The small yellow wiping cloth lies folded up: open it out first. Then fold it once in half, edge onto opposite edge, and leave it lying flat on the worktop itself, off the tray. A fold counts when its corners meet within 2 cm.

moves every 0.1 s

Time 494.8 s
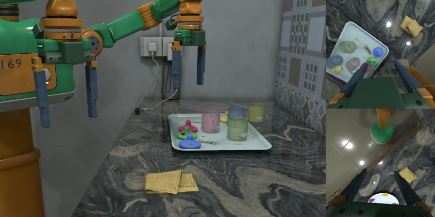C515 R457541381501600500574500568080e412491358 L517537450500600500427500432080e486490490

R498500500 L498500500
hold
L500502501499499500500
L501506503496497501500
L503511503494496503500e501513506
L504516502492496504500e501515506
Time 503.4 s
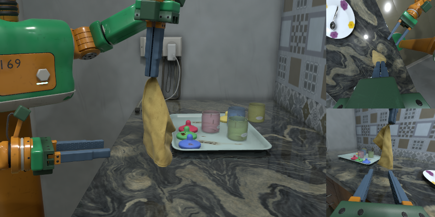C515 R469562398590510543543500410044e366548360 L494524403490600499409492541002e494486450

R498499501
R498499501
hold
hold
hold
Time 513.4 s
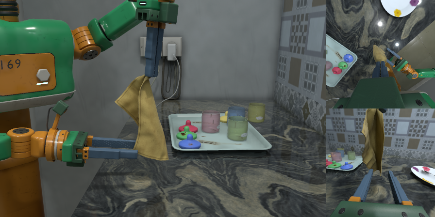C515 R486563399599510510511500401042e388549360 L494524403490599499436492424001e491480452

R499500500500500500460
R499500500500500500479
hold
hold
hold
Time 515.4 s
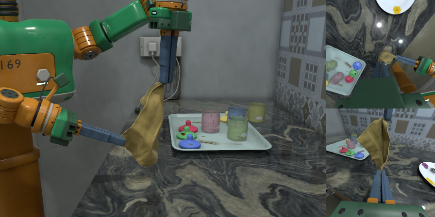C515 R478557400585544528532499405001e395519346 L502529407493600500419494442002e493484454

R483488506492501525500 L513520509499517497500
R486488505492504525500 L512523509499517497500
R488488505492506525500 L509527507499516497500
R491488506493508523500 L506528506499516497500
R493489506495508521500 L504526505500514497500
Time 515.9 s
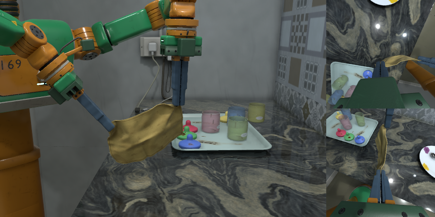C515 R472550403558580514524499403001e407483358 L509542411498600500405498470001e496491460

R493491506497506518500 L502522504500512497500
R494495505499503510500 L500512502500507498500
R496499502500501503500
hold
hold
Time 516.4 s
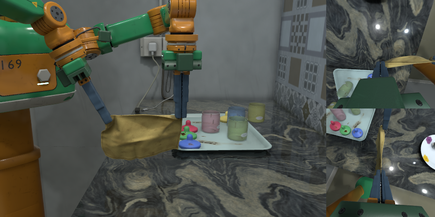C515 R470548405545589508519500402001e410479365 L510548412500600500402500481001e497493462

hold
R499500501
hold
L498500500
hold
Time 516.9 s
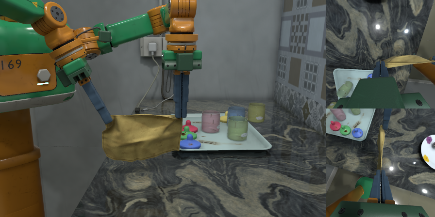C515 R470548405545589508519500402001e411479365 L510548412500600500402500481001e497493462

hold
hold
hold
hold
hold
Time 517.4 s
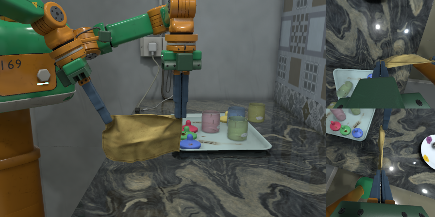C515 R470548405545589508519500402001e411479365 L510548412500600500402500481001e497493462

hold
hold
hold
R498511494500500503500 L499512495499501500500
R498522487499500505500 L500524489
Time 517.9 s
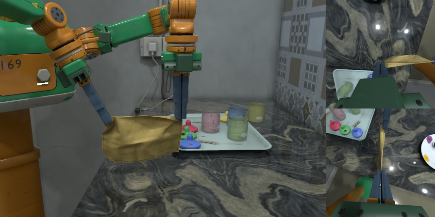C515 R470548405544589508519500402001e411480364 L510549412500600500402500481001e497494461

R500528481499500504500 L502528483
R502528478e503514492 L503528478500500500500e501507477
R502527477 L502527476e500508473
R501525477 L502526476499500500500e499512473
R501524476497500501500 L502525476497500499500e498514478
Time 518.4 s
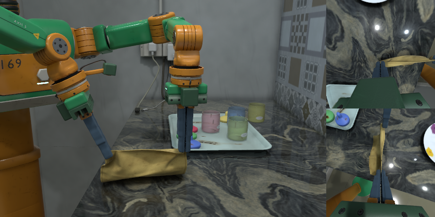C515 R472565393540591508519500402001e412488359 L512566400499600500402499482001e498499449

R502524476494501503500 L503526475494500498500e498515482
R503522477492501504500 L504525476492500498500e498514487
R503520477491500504500 L503524476491500499500
R502516481492500503500 L502520480492500499500
R501512485494500502520 L501514484494500498520
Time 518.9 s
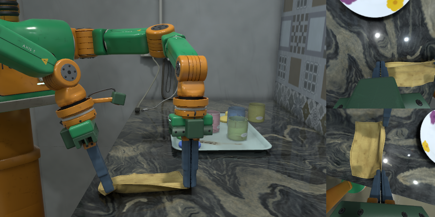C515 R474576380534594496518489402001e416495360 L514579388501599489402499482001e497507442

R500506492496500501500 L500507491
hold
hold
hold
hold
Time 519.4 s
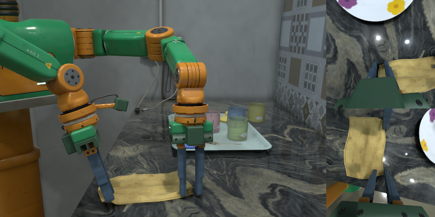C515 R475578378533594493519486403021e417496361 L514581386503599486402500482021e496508441

hold
R500496492 L508495500500499500500
R501490485 L515489501
R500479491 L510479504500501500500
R498471502 L500471507500505499500
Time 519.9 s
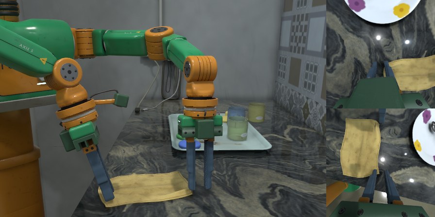C515 R475575374533594493518486403021e415494359 L519578386502599486402499481021e496507440

R495478513501501501500 L493477513501520498500
R492491521502501502500 L490489518503535497500
R492500525503500502500 L490497521503541497500e503497514
R492503526503500502497 L489500523503543497497e503496517
R492503527503500502500e507497509 L488501524503543496500e503498518
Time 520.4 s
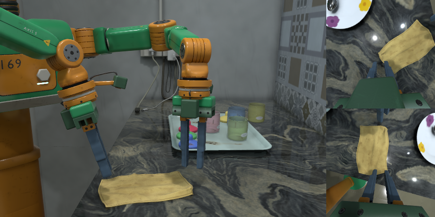C515 R472568385530595496518490402021e416490362 L515570395499599489409504541018e498503450

R491502528503500501500e507497510 L488501524503543496500e503500517
R490502528504500501500e507499509 L487500524503543497500e501500516
R490503527504500502500 L488500524504542497500e501501515
R492503524503500502500 L489500522503539497500e500499515
R494502520502500502500 L491500517503532498500e500500511
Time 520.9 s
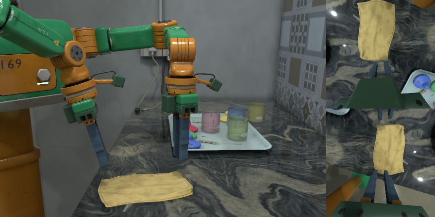C515 R468570399527596501518496402018e420489367 L509571408500600495465504593018e499502460

R496501512 L494500510502519499500e500501505
R497500504501500500500
L498500500
hold
R499501500500499500500 L498501501
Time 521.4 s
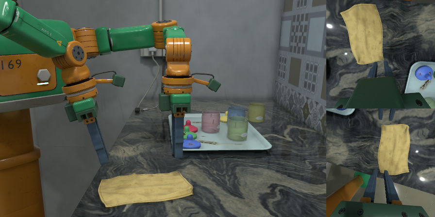C515 R468570402526597502518497402018e420489369 L508571410501600497481503598018e499503462

R501507500499494500500 L495508501500498500500
R502513500498488500500 L493515501500496500500
R503515500498486499500 L492518501501495500500
R503514500498487499500 L492518501501495500500
R501514499498491500500 L494516500
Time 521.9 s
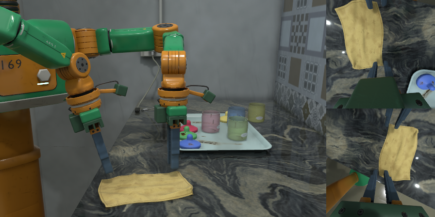C515 R469576402526597504536494407018e422494368 L505579411501600498474502597018e499505461

R499512500 L497513500
R498507501 L498507501
R499502500500500499500
hold
R498500500
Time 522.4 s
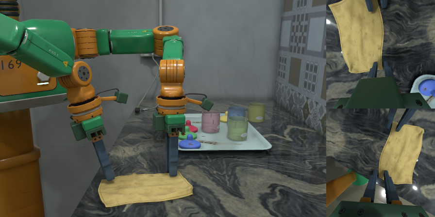C515 R470580402526597504540493408018e423496369 L505582411501600498474502597018e499507460

hold
hold
hold
L499500500
L500500500
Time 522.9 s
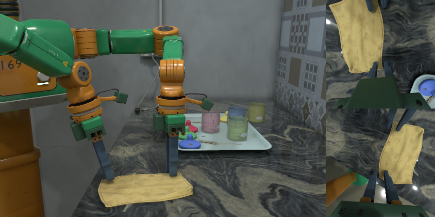C515 R470580402526597504539493408018e423496369 L505582411501600498474502596018e499507460

hold
hold
hold
L498500500
R499501500 L498501499499500500500
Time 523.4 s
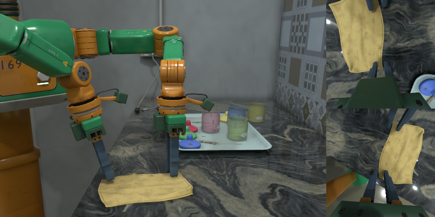C515 R470580402526597504539493408018e423496369 L505582411501600498474502596018e499507460

R499502501 L498502499
R499503501 L498503500
R499503500 L498503500
R500503499
R500502499501500500481 L499504500500500500482
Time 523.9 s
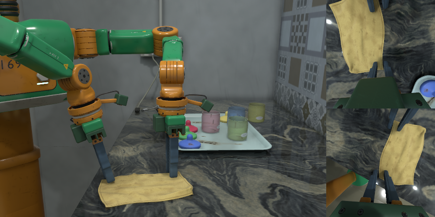C515 R470581402526597504539493408019e424498369 L505583410501600497474503596018e499507460

L499503500
hold
hold
R499502501
R500503501
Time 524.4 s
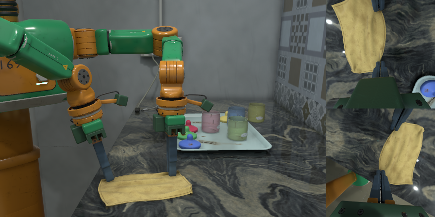C515 R470581402526596505539494408001e424498369 L505583410501600497474504596002e499507460

hold
hold
hold
hold
hold
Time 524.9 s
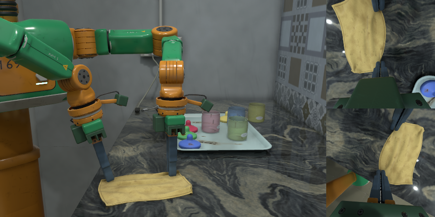C515 R470581402526596505539494408001e424498369 L505583410501600497474504596002e499507460

hold
R500493498500501500500 L499496499
R501484495500502500500 L500488497
R501479491501503500500 L501483493
R500479487501503500500 L500482489
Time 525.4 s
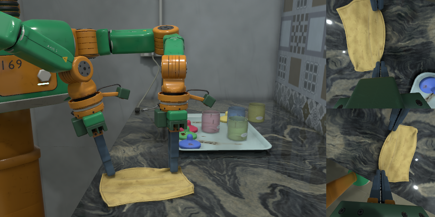C515 R471576400526597505537494407001e422495367 L506579409500600497474503596002e499506459

R501482481500503500500 L500485485501501500500
R503487479500503500500 L502489482
R505493477501504500500 L503494481
R505498475501504500500 L504499480
R504504476500503500500 L504503480
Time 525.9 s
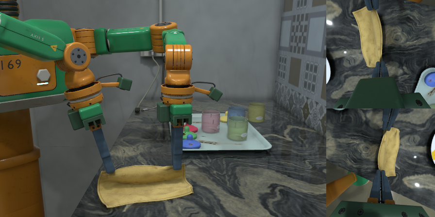C515 R473570388526597505531496405001e417494361 L508574399500600498475502597002e499505449

R504508478500503500500e498507495 L502506482
R503510481500503500500 L502508485
R502510486500502500500 L501508489
R500507493 L500505494
hold
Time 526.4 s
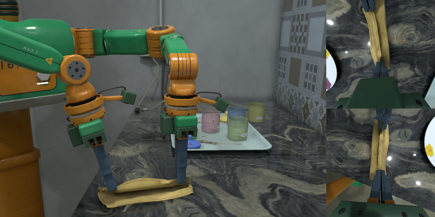C515 R476574379525597504527497404001e416498359 L509578392500600498475502597002e497507442

hold
hold
R500504495 L499502497
R501509491 L500505494
R501511490 L500507493
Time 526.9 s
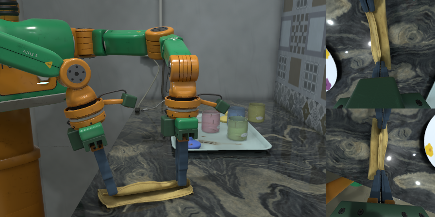C515 R476576378525597504527497404001e416500359 L510579390500600498475502597002e496508440

R500510492500500499515 L500506495500500500514
R499506497 L499503498
hold
hold
hold
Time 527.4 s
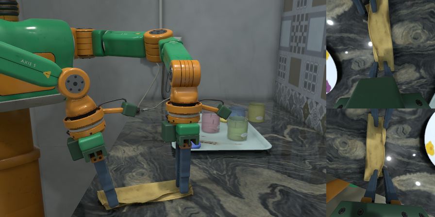C515 R477579375526596504527496404016e416502358 L510580389500600498475502597016e496509438

hold
hold
R500500494497501500500 L500500495496500499500
R501500489493501499500 L501500489492500498500
R502500487491500498500 L502500487491500497500
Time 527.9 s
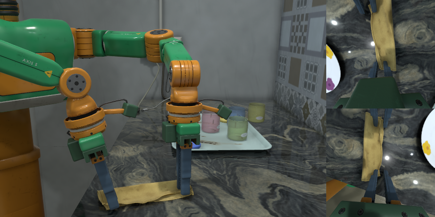C515 R477579374526597501527493404016e417501359 L510581387501600494475506597016e496509439

R502498487491500498500 L502499487492500497500
R501495488 L501495488494500499500
R501491491498500499508 L500490492498500500508
R500481495e497489500 L499481496
R498472501500500500516e496483501 L498472501500500499520e500484501
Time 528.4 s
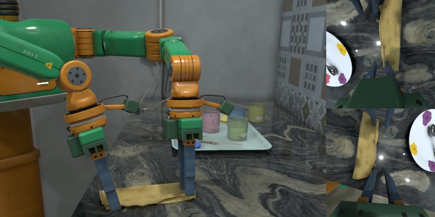C515 R479574368528595491526483405024e416498359 L512576381504599485475516596024e496508439

R496464510e496480503 L496464510
R495460517500500500508e496479505 L494460519500500500508
R494462521e496479507 L493461523
R493466521e497481508 L494465522
R495475516e499487507 L495475516
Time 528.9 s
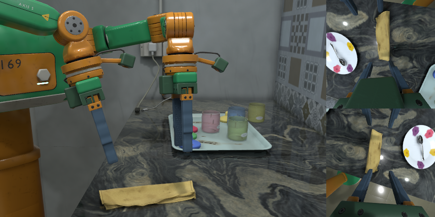C515 R476555376529595491526483405048e414486362 L510556390504599484475517595048e498498450

R496483510 L496484511
R498492504 L497492505
hold
hold
hold
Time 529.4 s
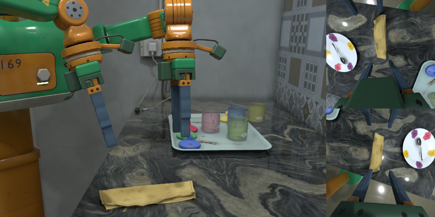C515 R476550379528596491526483405048e413483364 L509552392504599484475516595048e498496452

hold
hold
R498500500
hold
hold
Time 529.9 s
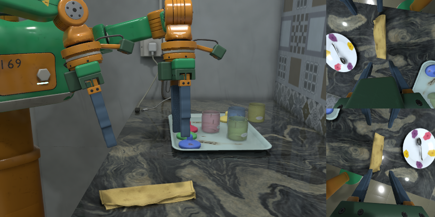C515 R476550379528596491527483405048e413483363 L509552392504599484475516595048e498496452

hold
hold
hold
hold
hold
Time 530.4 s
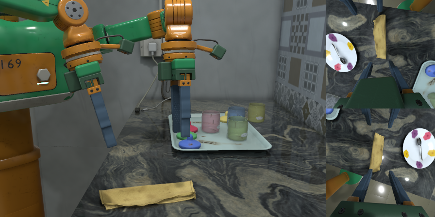C515 R476550379528596491527483405048e413483363 L509552392504599484475516595048e498496452

hold
hold
hold
hold
hold
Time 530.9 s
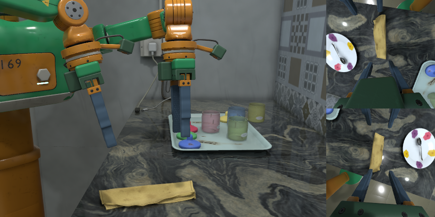C515 R476550379528596491527483405048e413483363 L509552392504599484475516595048e498496452

hold
hold
hold
hold
hold
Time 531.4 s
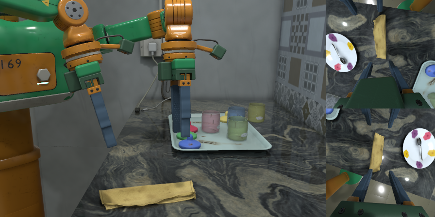C515 R476550379528596491527483405048e413483363 L509552392504599484475516595048e498496452

done
